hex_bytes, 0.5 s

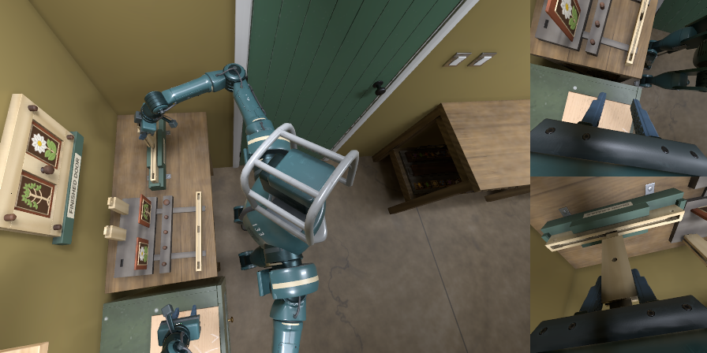R -384 908 506, -50 86 -7, 15 0 -99, 45. L -142 918 -149, -4 94 35, 99 -1 13, 44. Base. Camera 1132, 12 93 34, 99 -13 0

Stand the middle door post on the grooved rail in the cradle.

8BA8019288067F37FBB65800800800800800800990800800800
